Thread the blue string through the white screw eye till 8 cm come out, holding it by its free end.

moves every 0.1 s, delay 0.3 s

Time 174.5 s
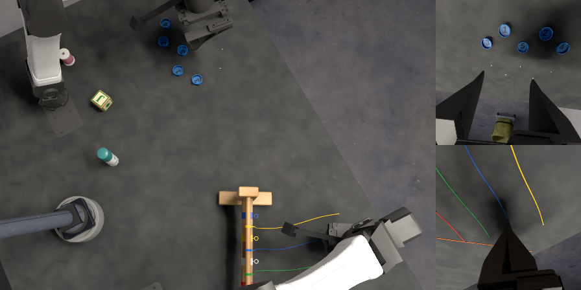C578 R560740251513599504508495600000 L485721361515599492475511596075

R488473498504518506500 L523493465496518486500
R489473498504519506500 L522493464497518486500
R489473498504519507500 L522494464497518486500
R487477497504519508500 L523498463496518487500
R485481496503519509500 L524501464496518489500
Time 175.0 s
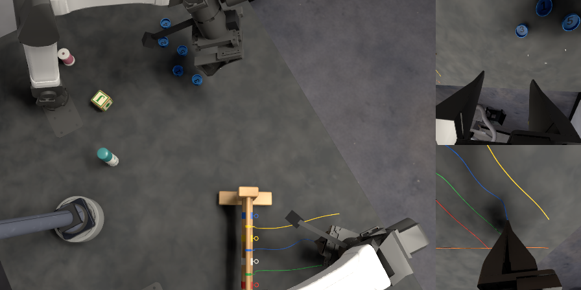C578 R553733250499600504537496593000 L497719346531593481505518598075

R485483497503519509500 L521500469497515490500
R483485497502519510500 L519499475497512492500
R483486497502519510500 L519498480497510492500
R483487497502519510500 L519498481498510492500
R483487498503519509500 L522498475498513490500
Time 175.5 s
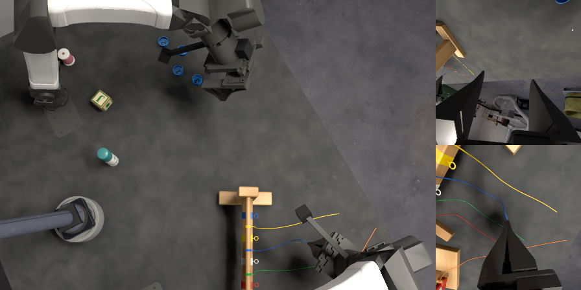C578 R547725249487599510563500578000 L507718331541585468533519593075

R483487498503519509500 L526496469497516487500
R483487498503519509500 L528495466496518486500
R483488498503519509500 L527494466496518486500
R482488498503519509500 L527494464496518486500
R483489497502519510500 L526495462496518487500
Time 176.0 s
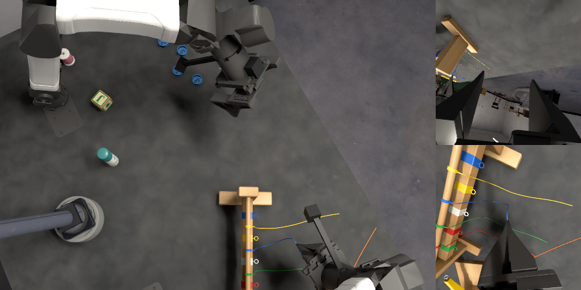C578 R540721248476595518582510557000 L516717321546578457552516584075

R484491497502518510500 L525496462496518487500
R485493498503519510500 L525497463496518486500
R485494499503519509500 L524498463496518486500
R487494499503519508500 L524498463496518486500
R488495500503518506500 L524497462496518486500
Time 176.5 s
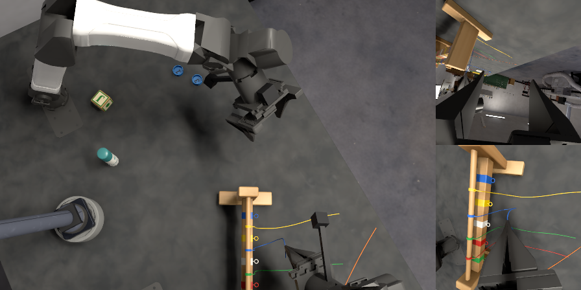C578 R533717247469591529592522532000 L527715306547565440575507566075

R489495500503516506500 L524497463496518487500
R491495500502512505500 L522498465497518488500
R494496500502509504500 L521500466497518488500
R497498500502506502500 L519502466496518488500
L520502467496518489500
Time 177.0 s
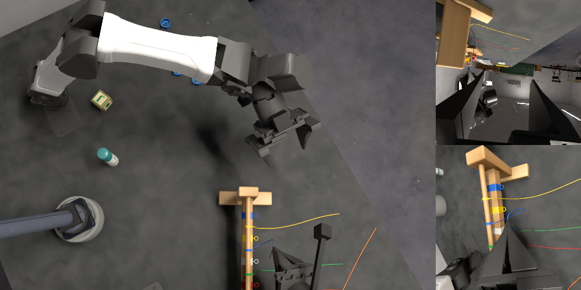C578 R527715246467585540594533507000 L537713290541552425590492543075

R500498500 L516502472497515491500
L512502477498512493500
L505503485
hold
L499503495499502500500
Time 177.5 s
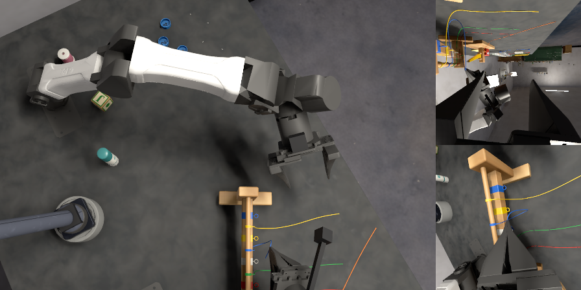C578 R525715246466584542593536503000 L547712277529542414595476520075

hold
L498507496
hold
R500499500
R496501498501501499500
R492505496
R491507496501500499500
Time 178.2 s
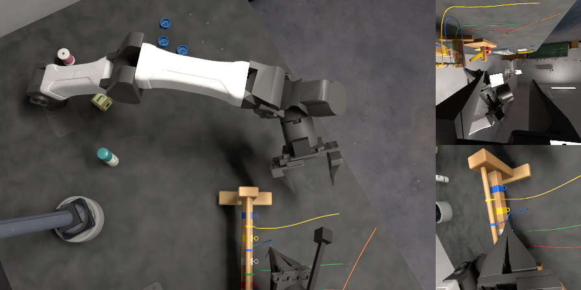C578 R525715246466584542593536503000 L548711275528541413595473517075

R492507496
hold
R498502498
hold
hold
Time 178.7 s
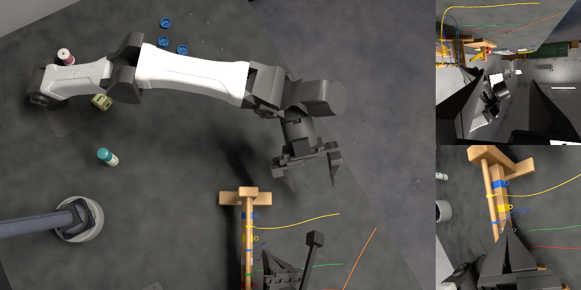C578 R522718245466584543593536503000 L548711275528541413595473517075

hold
R499501500
R498503500
R498505499
R498505498
R498505497
R497506495
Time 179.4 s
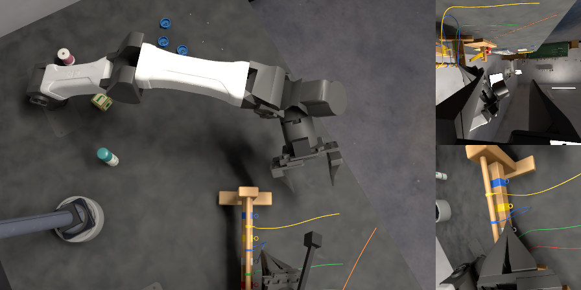C578 R521719245466584543593536503000 L548711275528541413595473517075

R498506494
R498506495
R499504496
hold
hold
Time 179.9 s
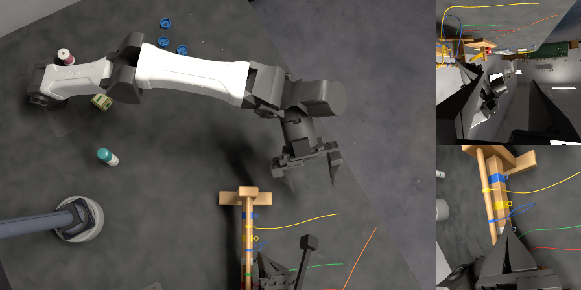C578 R520722243466584543593537503000 L548711275528541413595473517075

R499506496499499500500
R498509493499499501500
R498512492
R498514490
R497516489
R497518487
hold
hold
R497519487497496501500
R497520487495494500500
R497519487495493500500
hold
R498519487
hold
R498517488495494500500
R499508493493494497500
R501499498490494494500
R503498497486492491500
R504499495482490489500
R505501493478488486500
R506502492475486484500
R507502491474486483500
hold
R507502491
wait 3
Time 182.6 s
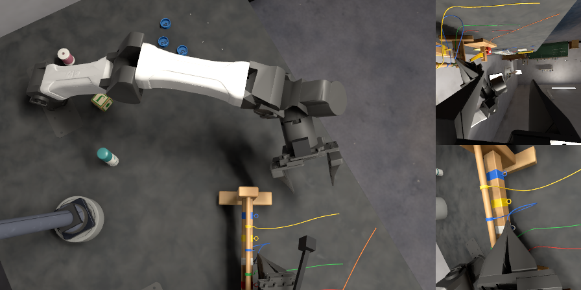C578 R519723243466585540593536504000 L548711275528541413595473517075

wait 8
R506502492481489487500
R505504492487492490500
R504506491492495493500
R503508491496498496500
R503509492497498497500
hold
hold
hold
hold
hold
R501509493
R501510493
hold
hold
hold
R501510493
hold
hold
R501510493490493493500
R502510494484489490500
R503509493478486486500
R504508493473483483500
R505508492472483482500
R505508492472483482500
hold
hold
hold
hold
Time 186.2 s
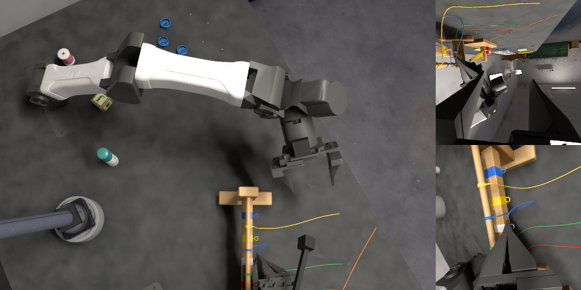C578 R519724243466586538593535504000 L548711275528541413595473517075

hold
hold
hold
hold
hold
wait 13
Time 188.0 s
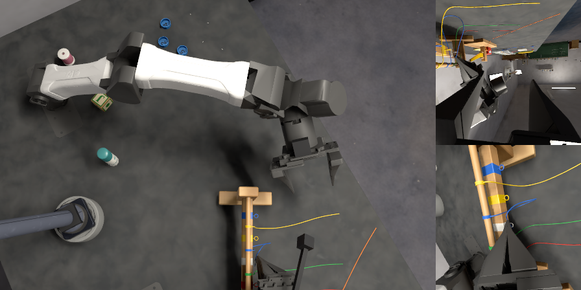C578 R519724242466587536594535504000 L548711275528541413595473517075

hold
hold
hold
hold
hold
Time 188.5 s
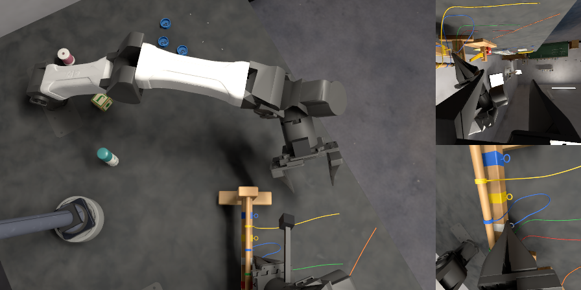C578 R519726242473595514596525513000 L548711275528541413595473517075

hold
hold
hold
hold
hold
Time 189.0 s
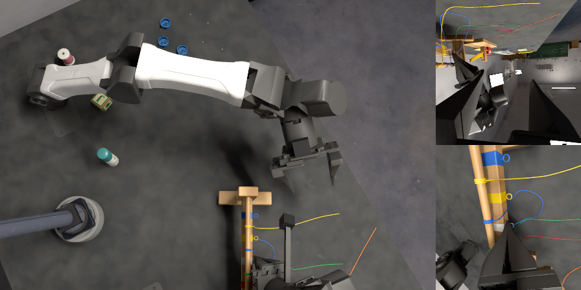C578 R519726241473595514596525512000 L548711275528541413595473517075

hold
hold
hold
hold
hold
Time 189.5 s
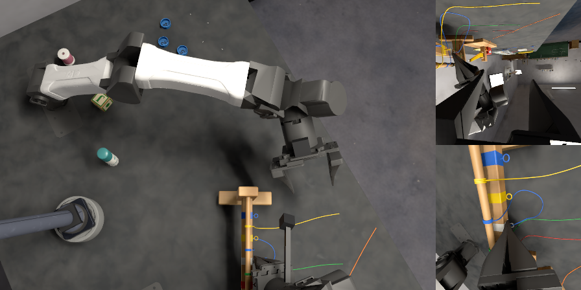C578 R519726241473595514596525512000 L548711275528541413595473517075

R507498497498500496500
R508497498502498498500
R509496500507496499500
R510493499512493500500
R511492498515491501500
R512492497516489500500
R511495497517489500510
R510498497518489499508
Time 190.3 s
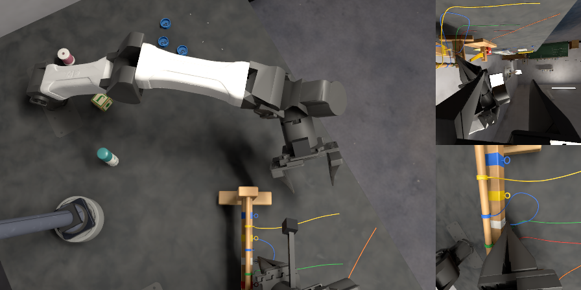C578 R521724241472594521595523521000 L548711275527541413595473517075

R509501496519489499504
R508502496519489499500
R509503497519489499503
R508503498519488499500
R507504498519488499500
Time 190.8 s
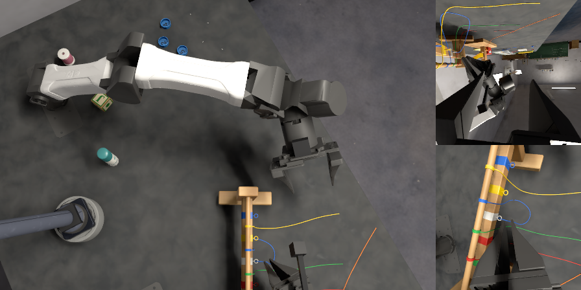C578 R525723239467585541589513544010 L548711275527541413595473517075

R506505499519489499500
R505506499518490500500
R503506500518490500500
R502505500516491500505
R502504500513493500500
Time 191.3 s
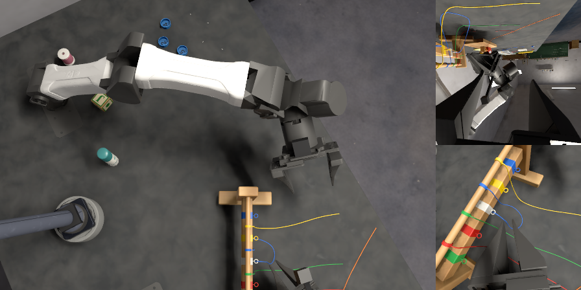C578 R528726238459572556578496562013 L548711275527541413595473517075

R502503500509495500500
hold
R502500500503500501500
hold
hold
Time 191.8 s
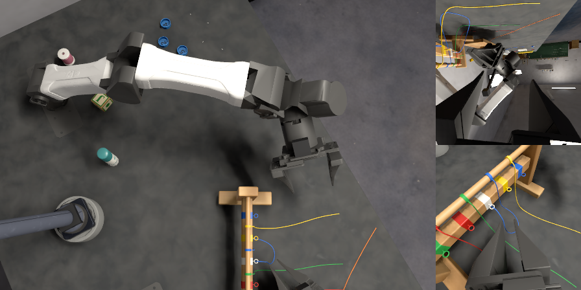C578 R528729238452561563570482570018 L548711275527541413595473517075

R497504501500497501500
R493509501499494501500
R491512501499493502500
R490512502499493502500
R490512502499493502500
